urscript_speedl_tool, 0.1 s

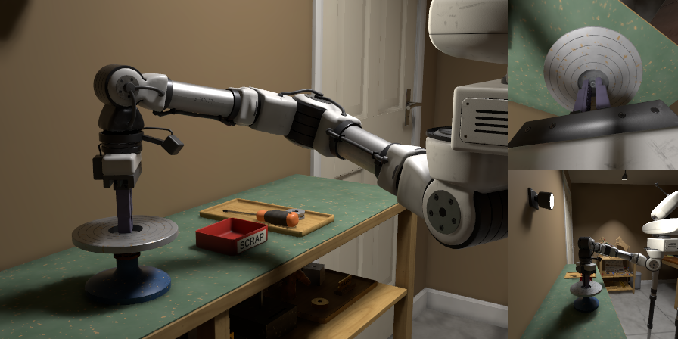R -212 292 967, -1 100 0, 8 0 -100, 10. Base. Camera 405, 0 21 98, 100 1 0

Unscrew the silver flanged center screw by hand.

speedl(in_tool([0.000, 0.000, 0.000, -0.01, 0.00, 1.63]), a=5)
rq_move(197)
set_base([0.000, 0.000, 0.00])
